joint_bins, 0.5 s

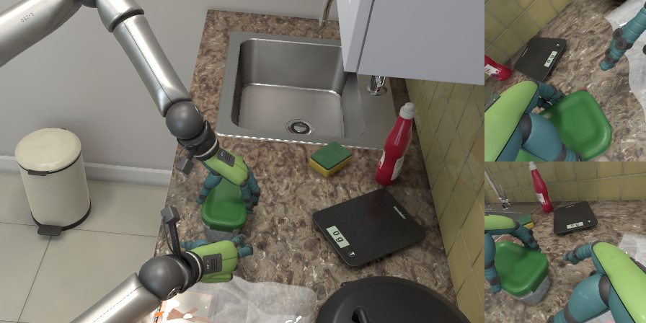R joints 65 17 -69 77 74 -38 51, 623 131 101, -22 73 -65, 96 29 0, 96, tips 15 -12 123, 24 102 126, 6 106 125, -10 40 66, -22 39 59. L joints -57 143 35 97 -101 37 -109, 621 248 96, -6 -3 -100, -99 -8 6, 93, tips 15 8 124, 21 -101 126, 4 -100 126, -13 -100 123, -28 -106 101. Camera 754 -594 1024, -9 72 -69, 98 18 6

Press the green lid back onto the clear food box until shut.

128 128 128 128 128 128 128 255 128 128 128 128 128 128 128 128 128 128 128 128 128 128 128 122 128 126 125 128 124 126 209 128 128 128 128 128 128 128 128 128 128 128 128 128 128 128
